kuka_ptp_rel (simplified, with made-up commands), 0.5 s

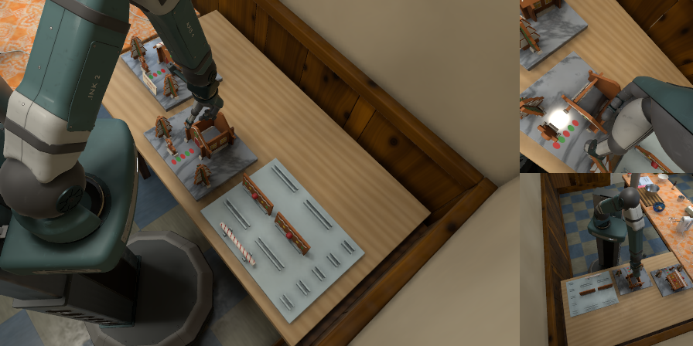R joints -55 40 123 9 17, 266 338 159, -40 -27 -87, 68 55 -48, 24, tips 16 8 124, 20 49 107, 6 44 68. Torso joints 827. Base. Camera 340 -249 998, 10 45 -89, 100 -5 8

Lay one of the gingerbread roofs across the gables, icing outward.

PTP_REL {A1 0.60, A2 -0.61, A3 0.45, A4 0.12, A5 -0.03}
GRIP(24.2)
SET_thumb({thumb_x 1.5, thumb_y -1.2, thumb_z -0.2})
SET_index({index_x -0.5, index_y 1.9, index_z 3.3})
